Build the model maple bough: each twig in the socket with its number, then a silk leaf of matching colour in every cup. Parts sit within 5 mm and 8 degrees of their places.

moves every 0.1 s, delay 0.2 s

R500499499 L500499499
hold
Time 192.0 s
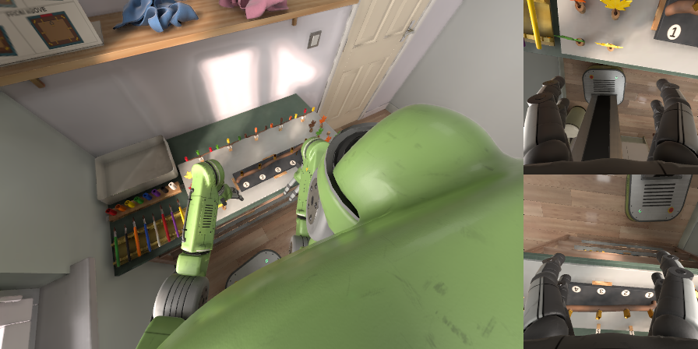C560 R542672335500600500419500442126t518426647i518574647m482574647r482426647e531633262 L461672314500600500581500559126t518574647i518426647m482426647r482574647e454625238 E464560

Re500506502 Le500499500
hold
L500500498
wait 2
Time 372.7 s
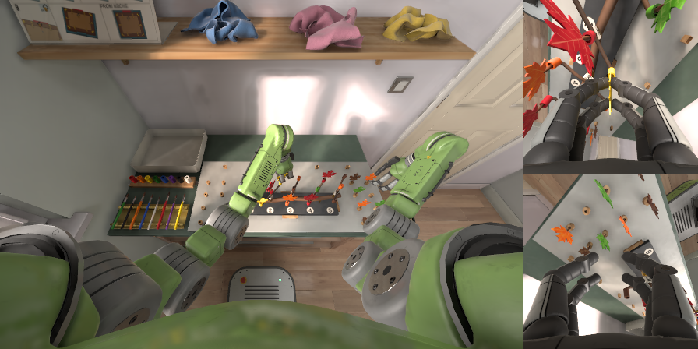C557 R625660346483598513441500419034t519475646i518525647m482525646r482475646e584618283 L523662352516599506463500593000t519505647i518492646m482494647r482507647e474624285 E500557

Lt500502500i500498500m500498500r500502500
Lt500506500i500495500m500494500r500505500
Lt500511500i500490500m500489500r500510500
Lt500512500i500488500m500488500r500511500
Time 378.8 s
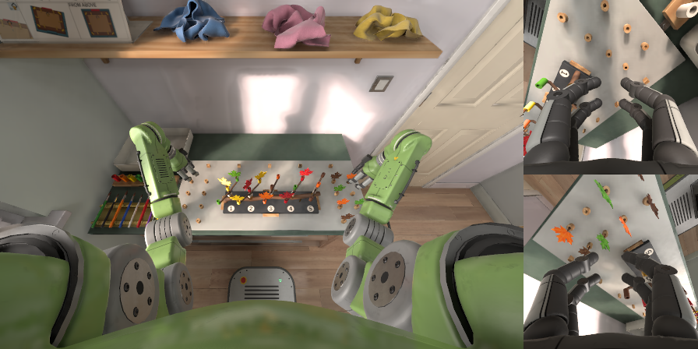C557 R600660348483598513441500419034t519475646i518525647m482525646r482475646e571625279 L420661357517598512442500581027t519521647i518478647m482479647r482521647e436624281 E500557

R482499501 L482499501 B498482500
R482500501 L482500501 B498482500
R482500500 L482499500 B498482500
R482499500 L482499500 B498481500
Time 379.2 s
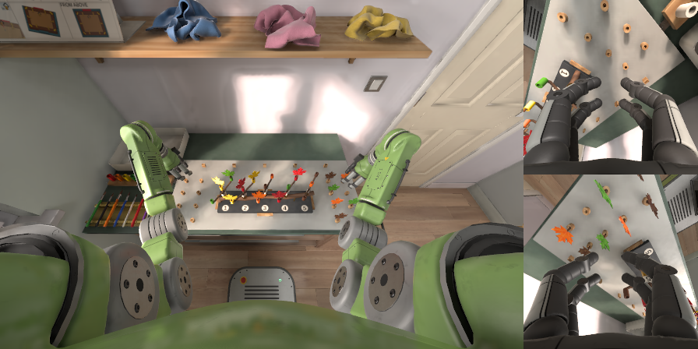C557 R593660349483598513441500419034t519475646i518525647m482525646r482475646e568626278 L413661358517598512442500581027t519521647i518478647m482479647r482521647e432622283 E500557

R482499501 L483499500 B498481499
R483499501 L483499500 B499482499
R483500500 L483499501 B499483500
R483500501 L482500501 B498483500
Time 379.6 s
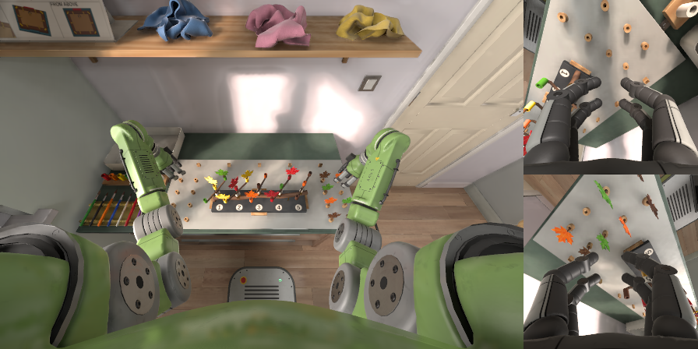C557 R585660350483598513441501419034t519475646i518525647m482525646r482475646e565627277 L405661358517598512442500581027t519521647i518478647m482479647r482521647e429621285 E500557

R483499501 L482500501 B498483500
R483498500 L483498500 B498483500
R484499499 L484498499 B499483500
R485500500 L485499500 B499483500
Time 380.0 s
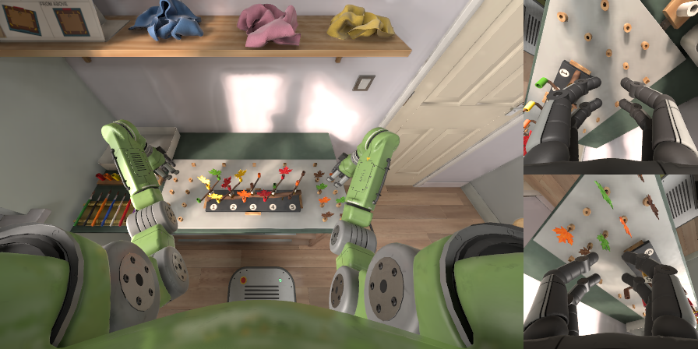C557 R578660350483598513441500419034t519475646i518525647m482525646r482475646e562628276 L398661359517598512442500581027t519521647i518478647m482479647r482521647e425619287 E500557

R485500501 L486500500 B499484500
R485500501 L486499501 B498485500
R486499500 L486499500 B498486500
R486499499 L486499500 B499486500
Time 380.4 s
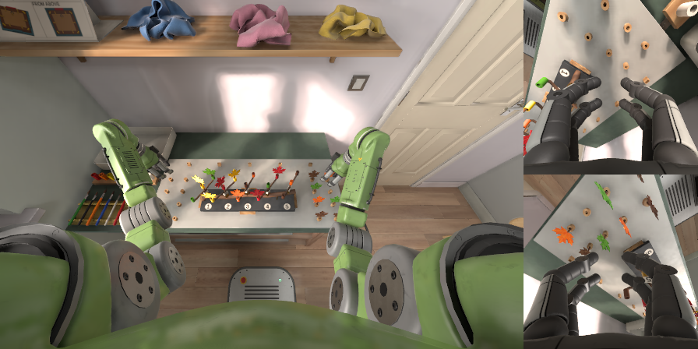C557 R571660351483598513441500419034t519475646i518525647m482525646r482475646e559629276 L391661360517598512442500581027t519521647i518478647m482479647r482521647e421617289 E500557

R487499499 L486499500 B499487500
R488500500 L488499500 B499487500
R489500501 L489498500 B499488500
R490499500 L490499499 B499488500
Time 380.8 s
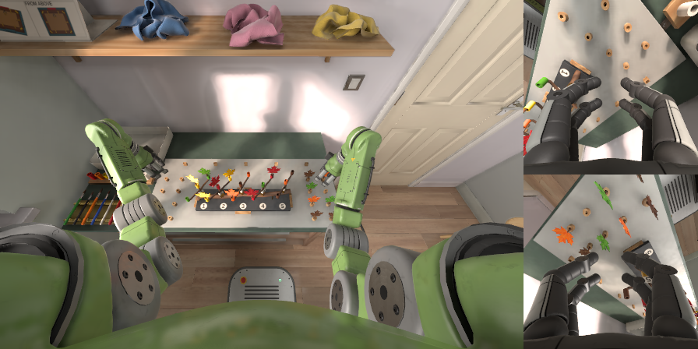C557 R566660351483598513441500419034t519475646i518525647m482525646r482475646e558630275 L386661360517598512442500581027t519521647i518478647m482479647r482521647e418615290 E500557

R491499500 L491499500 B499490499
R491499500 L491499500 B499490499
R491499500 L492499499 B499491500
R492499500 L493500499 B499492501
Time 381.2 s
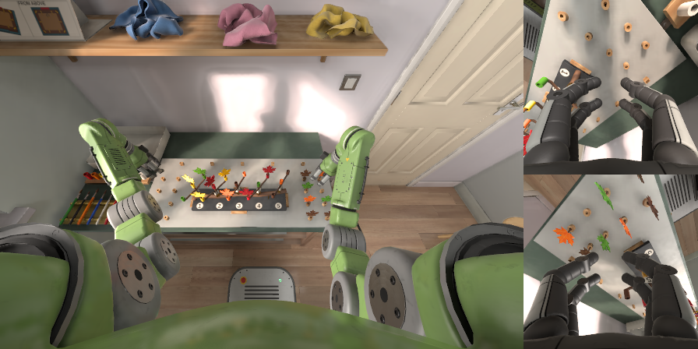C557 R561660352483598513441500419034t519475646i518525647m482525646r482475646e556630275 L381661361517598512441500581027t519521647i518478647m482479647r482521647e415613291 E500557

R494499499 L494498500 B499493500
R494499499 L494499500 B499494500
R495500499 L495499499 B500495500
R497500499 L496499499 B500496500
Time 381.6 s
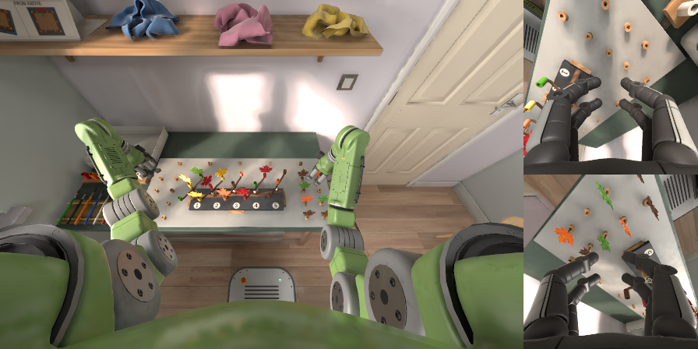C557 R558660352483598513441500419034t519475646i518525647m482525646r482475646e555631275 L378661361517598512442500581027t519521647i518478647m482479647r482521647e414611292 E500557

R497499499 L497499499 B500496500
hold
L500498499
R500500499
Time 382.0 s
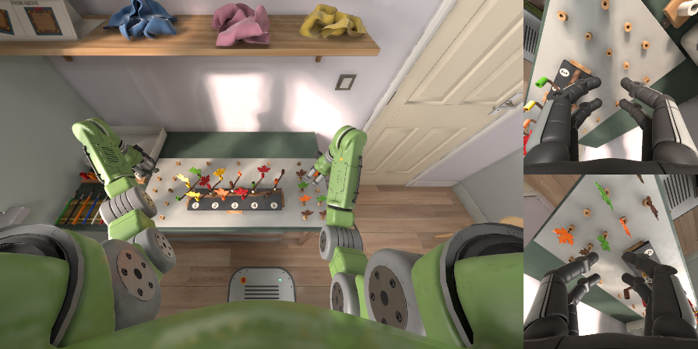C557 R556660352483598513441500419034t519475646i518525647m482525646r482475646e555631275 L376661361517598512441500581027t519521647i518478647m482479647r482521647e412611293 E500557

hold
hold
hold
hold
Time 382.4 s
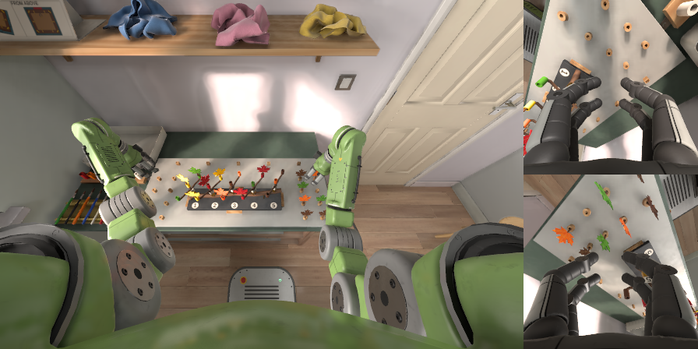C557 R556660352483598513441500419034t519475646i518525647m482525646r482475646e555631275 L376661361517598512441500581027t519521647i518478647m482479647r482521647e412610293 E500557

hold
R501503499e500503501 L501502499e500503501
R501510499e500511501 L501510499e500510501
R501518499e500519501 L501518499e500518501
R501522499e500522501 L501521499e500522501
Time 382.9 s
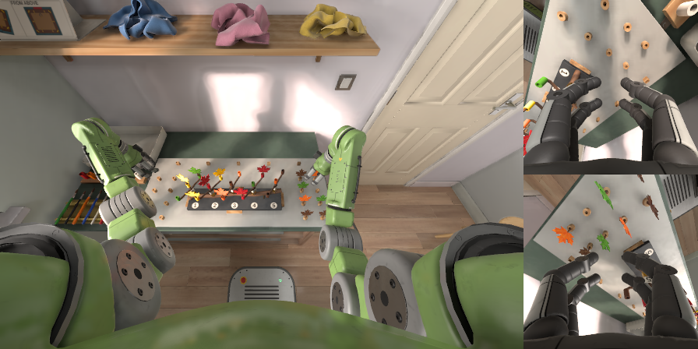C557 R556660352483598513441500419034t519475646i518525647m482525646r482475646e554631275 L376661361517598512441500581027t519521647i518478647m482479647r482521647e412610293 E500557

R501520499e500520501 L501519499e500520501
R501513499e500514502 L501512499e500513501
hold
hold
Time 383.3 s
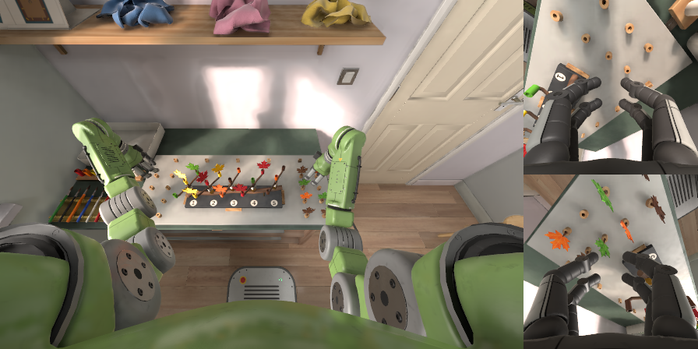C557 R556661352483598513441500419034t519475646i518525647m482525646r482475646e555631275 L376661361517598512441500581027t519521647i518478647m482479647r482521647e412611293 E500557

hold
L501499498
hold
R500501500500498500500t500501500i500499500
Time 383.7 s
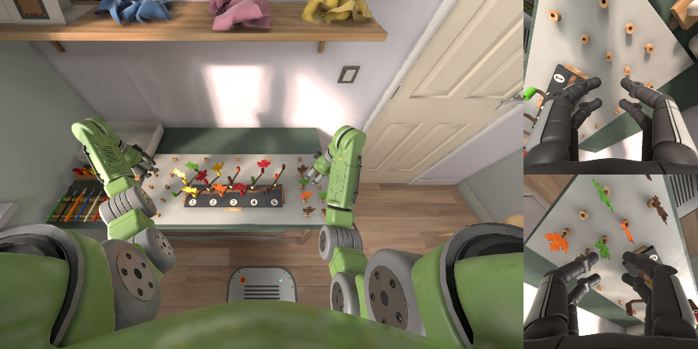C557 R556660352483598513441500419034t519475646i518525647m482525646r482475646e555631275 L376661361517598512441500581027t519521647i518478647m482479647r482521647e412610293 E500557

R499503503500495501500t500507498i500489497m500490498r500510498
R498507505500491501500t500501500i500498500m500499500r500501500
R498513507500487502500t500505499i500492498m500493498r500507498
R498518506500483502500t500513496i500481493m500481493r500519493
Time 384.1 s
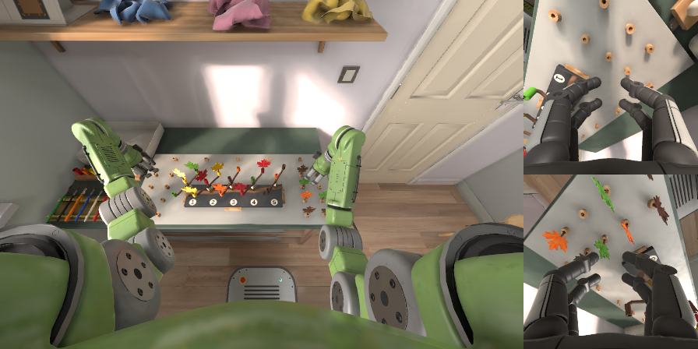C557 R555661353482598512444500417030t519477646i518523646m482524646r482477646e555631276 L376661361517598512441500581027t519521647i518478647m482479647r482521647e412610293 E500557

R498517506501481503500t500501500i500498500m500499500r500502500
R498516506501481503500t500496501i500507502m500505502r500494502
R499517505501482503500t500492503
R499518505502482503500r500493502
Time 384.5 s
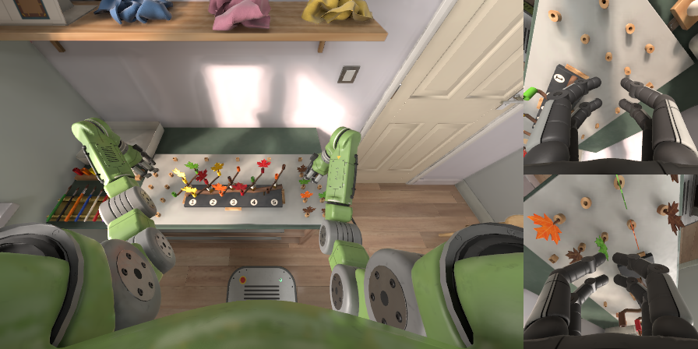C557 R554667356477597507463498407006t519487644i518509642m482510642r482490642e555631279 L376661361517598512441500581027t519521647i518478647m482479647r482521647e412610293 E500557

R498519505502482504500i500503501m500503501
R498521504502484503500
R499525502502489502500
R500525501501494501500
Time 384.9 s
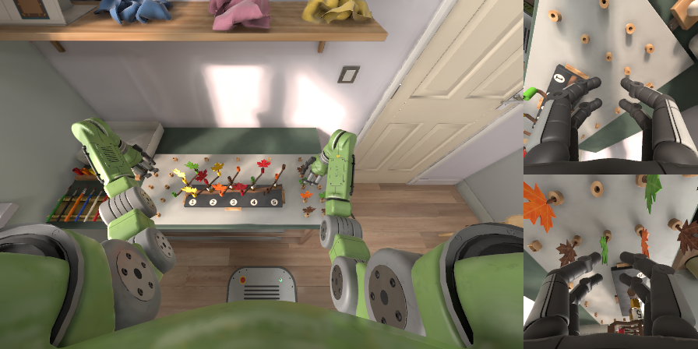C557 R553675359471596502489499401027t519479646i518521646m482521646r482479646e557630283 L376661361517598512441500581027t519521647i518478647m482479647r482521647e412610293 E500557

R501520500
R501513499
hold
hold
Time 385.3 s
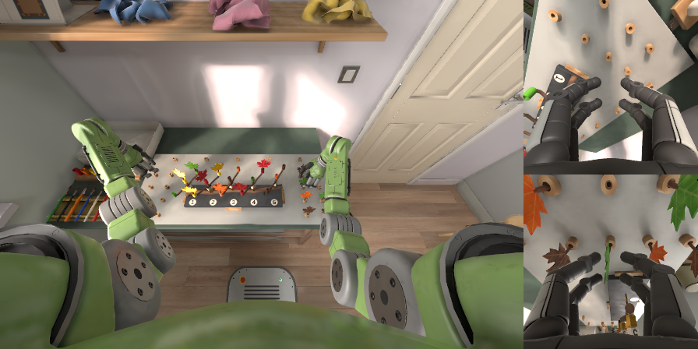C557 R552685359470595499500499400027t519479646i518522647m482521646r482479646e557631284 L376661361517598512441500581027t519521647i518478647m482479647r482521647e412610293 E500557

hold
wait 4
Rt500505500i500495500m500495500r500504500
hold
Rt500505500i500495500r500504500
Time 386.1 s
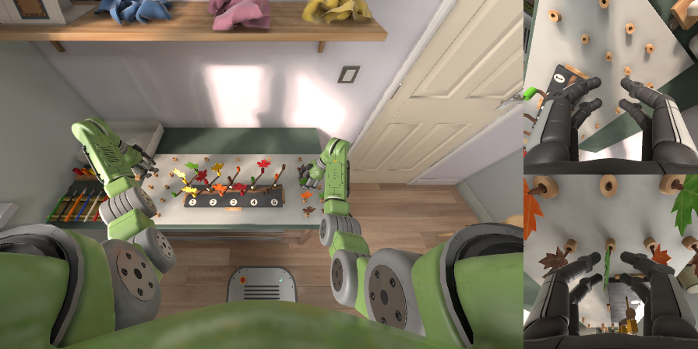C557 R552686360470595500500500400027t519479647i518522647m482521646r482479646e557632284 L376661361517598512441500581027t519521647i518478647m482479647r482521647e412610293 E500557

Rt500505500i500494500m500495500r500504500
Rt500505500i500495500m500495500r500504500
Rt500505500i500494500m500495500r500504500
Rt500505500i500494500m500495500r500504500
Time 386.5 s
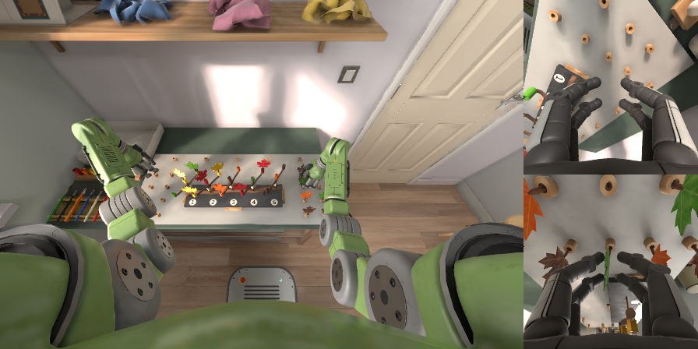C557 R552686360470595500500500400016t519485647i518516647m482516646r482483646e557632284 L376661361517598512441500581027t519521647i518478647m482479647r482521647e412610293 E500557

Rt500505500i500494500m500495500r500504500
Rt500505500i500494500m500495500r500504500
Rt500505500i500494500m500495500r500504500
Rt499500500i500499499m500495500r500504500
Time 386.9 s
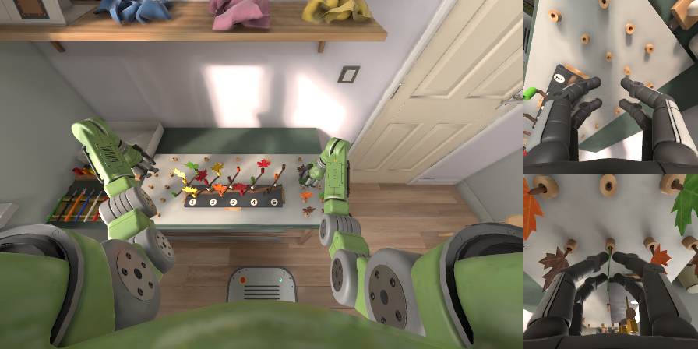C557 R552686360470595500500500400003t519491647i518510647m482511647r482487646e557632284 L376661361517598512441500581027t519521647i518478647m482479647r482521647e412610293 E500557

Ri500499499r500504500
R501497499t500499499m500499500r500505500
R501491499t500505498i500493498m500496498r500504498
R501485499t500509497i500488495m500490495r500508496
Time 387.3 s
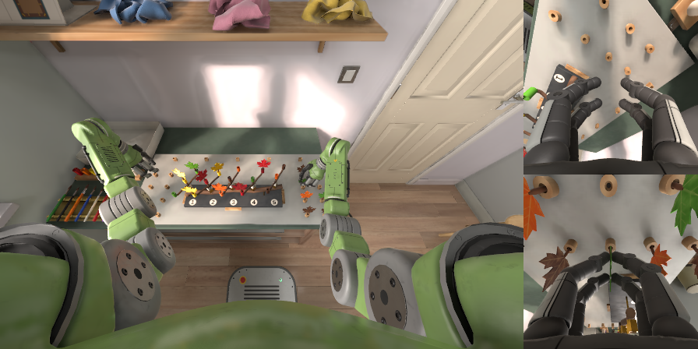C557 R552686360470595500500500400000t518492647i518508647m482506647r482491647e557632284 L376661361517598512441500581027t519521647i518478647m482479647r482521647e412610293 E500557

R501480499t500509497i500487495m500489494r500509495
R500474499
R498466498500501501500m500490496
R493458497500503501500m500491496
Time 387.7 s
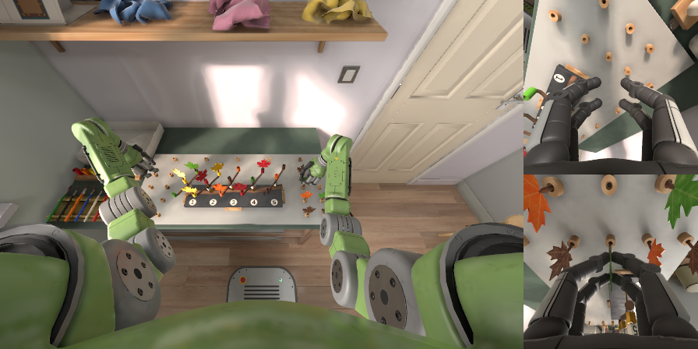C557 R552681360470595500500500400000t518494647i518507647m482505646r482492646e557631284 L376661361517598512441500581027t519521647i518478647m482479647r482521647e412610293 E500557

R487452497500504500500
R480450496500504500500
R475451494500504500500
R469453493500505501500
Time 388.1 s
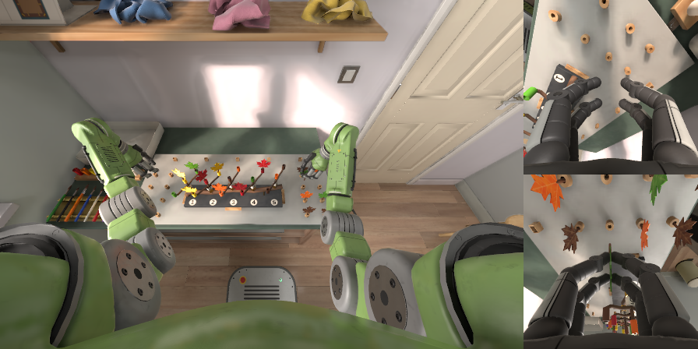C557 R549665359470595502496501400000t518494647i518506647m482505646r482492646e556627285 L376661361517598512441500581027t519521647i518478647m482479647r482521647e412610293 E500557

R464457492499505501500
R461461491499506501500
R458464491500506501500
R456467491500506501500
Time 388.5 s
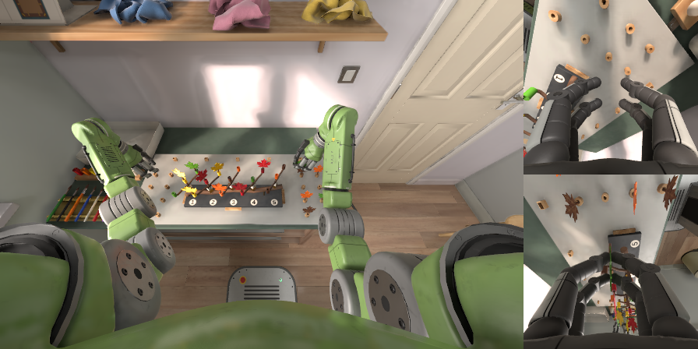C557 R537646357470595504489501401000t518494647i518506647m482505646r482492646e552618284 L376661361517598512441500581027t519521647i518478647m482479647r482521647e412610293 E500557

R453470490500506501500
R452474489500507501500
R451476490501507501500
R451478490501507502500
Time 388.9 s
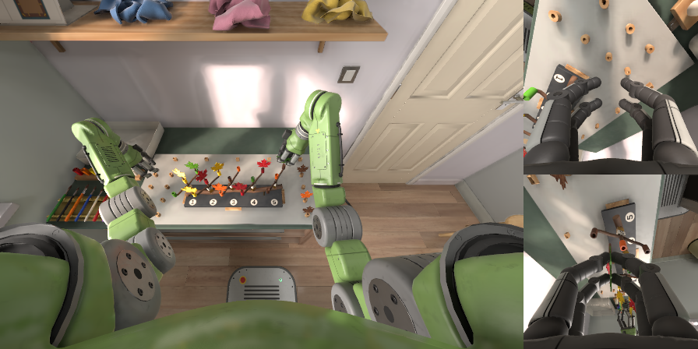C557 R518632354470595507480501402000t518494647i518506647m482505646r482492646e545610282 L376661361517598512441500581027t519521647i518478647m482479647r482521647e412610293 E500557

R449480489500507502500
R449483489500507502500
R448484489501507501500t500508496i500487494r500508497
R448487488501507502500
